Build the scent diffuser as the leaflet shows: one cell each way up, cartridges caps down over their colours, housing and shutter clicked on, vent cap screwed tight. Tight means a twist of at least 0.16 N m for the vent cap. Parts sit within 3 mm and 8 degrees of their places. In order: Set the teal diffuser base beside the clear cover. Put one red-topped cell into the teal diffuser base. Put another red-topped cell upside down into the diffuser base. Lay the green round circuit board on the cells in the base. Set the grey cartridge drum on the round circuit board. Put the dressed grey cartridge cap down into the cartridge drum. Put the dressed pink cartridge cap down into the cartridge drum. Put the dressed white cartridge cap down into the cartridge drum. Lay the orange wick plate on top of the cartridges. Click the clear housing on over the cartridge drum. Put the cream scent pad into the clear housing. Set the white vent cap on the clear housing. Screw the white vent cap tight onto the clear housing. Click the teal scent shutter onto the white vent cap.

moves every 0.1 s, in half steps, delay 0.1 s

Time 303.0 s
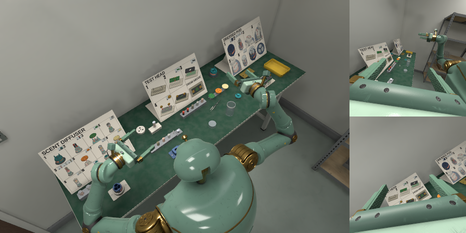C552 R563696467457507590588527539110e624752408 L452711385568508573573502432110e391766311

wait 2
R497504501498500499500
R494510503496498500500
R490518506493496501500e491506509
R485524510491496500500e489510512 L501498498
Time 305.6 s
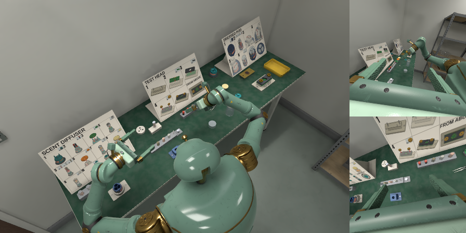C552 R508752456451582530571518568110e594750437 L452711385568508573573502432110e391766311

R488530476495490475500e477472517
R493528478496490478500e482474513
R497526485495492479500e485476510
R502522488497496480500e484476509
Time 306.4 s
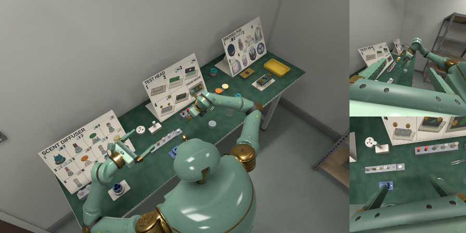C552 R506762450473593523568501574110e588740441 L452711385568508573573502432110e391766311

R504502497500500496500
R501500498
hold
hold
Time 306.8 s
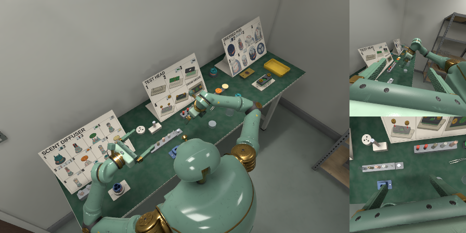C552 R507762450475594523568500574110e587740441 L452711385568508573573502432110e391766310

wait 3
B501498500
B502493499
B504487497
B506480496
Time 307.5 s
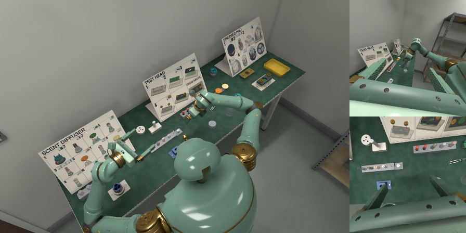C552 R509762452475594523568500573110e589740444 L453711387568508573573502432110e393766313

B508474495
B510468494
B512462492
B514457491
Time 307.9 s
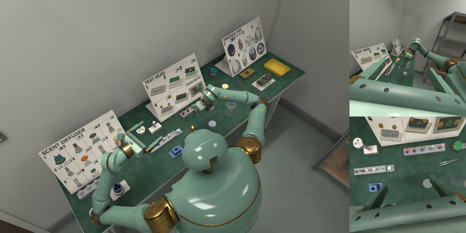C552 R519762463476594524569500572110e600740453 L463711400569508572572502430110e401766327

B515452491
B517447490
B518443489
B519439488
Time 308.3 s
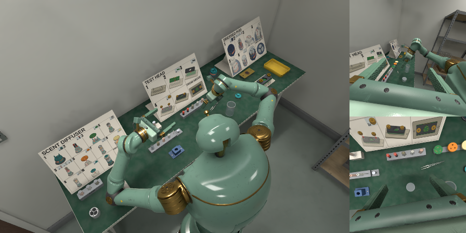C552 R538762482476594525571500570110e618740469 L479711420572508569570502428110e416766349

B520435487
B521432487
B521431487
B521430486
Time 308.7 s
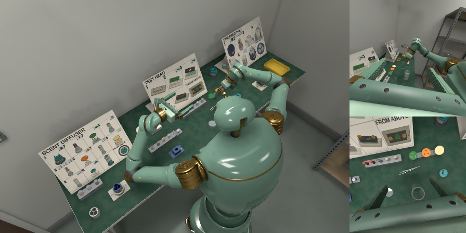C552 R562762505477594525574500567110e642740489 L502711445574508567567502426110e435766376

B522429486
B522428486
B522429486
B522430487
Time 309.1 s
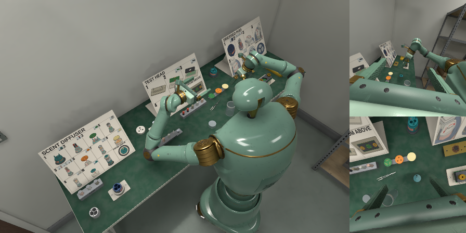C552 R590762528478594526577500564110e668740509 L526711471577508564564502423110e457766405

B521431487
B520433487
B520436487
B519440488
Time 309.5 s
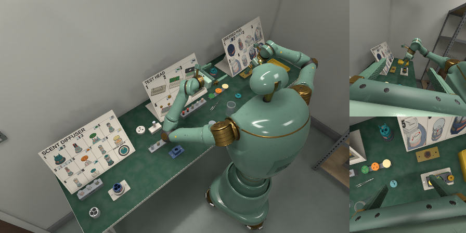C552 R616762549479594527579500561110e694740527 L551711494579508561561502420110e478766431

B518444489
B516448490
B515452491
B513458492
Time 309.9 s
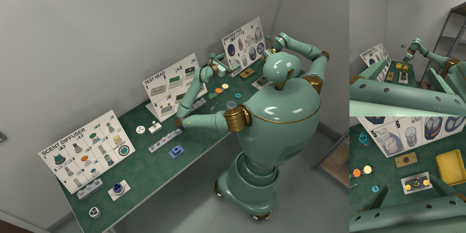C552 R637762565480594528581500559110e714740540 L570711512581508558558502419110e496766451

B512464493
B510469494
B508475495
B506481496
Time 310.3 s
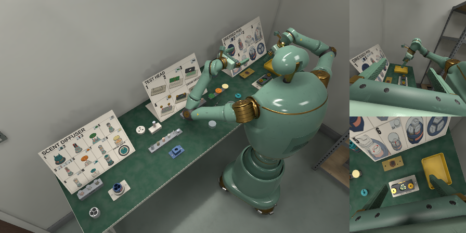C552 R650762574480594528582500557110e727740548 L582711523582508557557502418110e507766463

B504488498
B501494499
hold
hold
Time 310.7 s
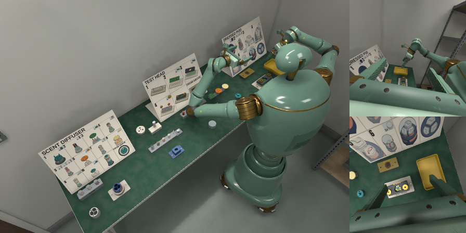C552 R653762576481594528582500557110e730740550 L585711525582508556556502417110e510766465

hold
hold
L494514513495494505470
L489530526491486510500
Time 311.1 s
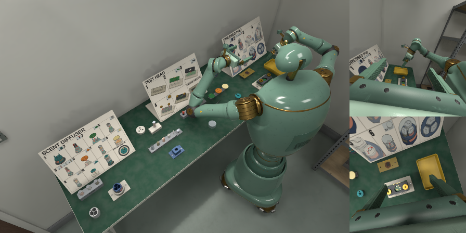C552 R653762576481594528582500557110e730740550 L585712526581509557558501418096e510766465

L483546541486480515500
L478556550483476516500
L475560553481472518500
L476560551480472520500
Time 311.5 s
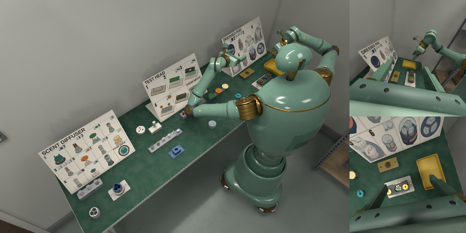C552 R653762576481594528582500557110e730740550 L581724536569525568570500429080e507762463

L474560551479472517500
L474562551477472517500
L474562551477472515500
L476560551477472515500
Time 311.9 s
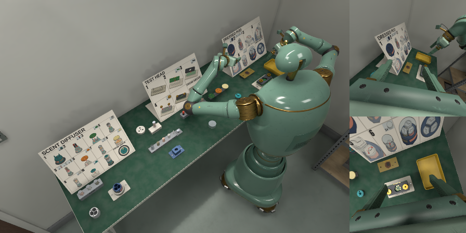C552 R653762576481594528582500557110e730740550 L575737547551544574583499444080e506757466

L476560550475472514500
L474560549474472512500
L474560549475472510500
L475560547475472510500
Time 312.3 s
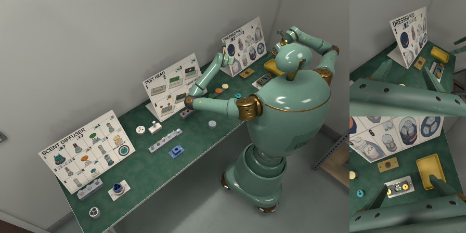C552 R653762576481594528582500557110e730740550 L570750558532560573592498462080e509753474

L475560547475472510500
L475558547475472510500
L475558545473472507500
L478558544474472505500
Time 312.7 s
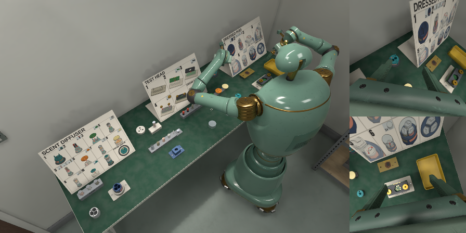C552 R653762576481594528582500557110e730740550 L564762568514575565598499481080e513750483

L480560544474472503500e527472545
L480558544472474503500e527462545
L478556544473474501500e533464546
L478554542475474502500e539472546
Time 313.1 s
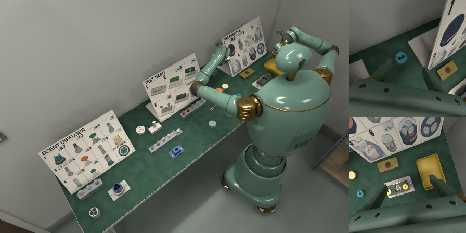C552 R653762576481594528582500557110e730740550 L559775578501587550600499501080e520744492

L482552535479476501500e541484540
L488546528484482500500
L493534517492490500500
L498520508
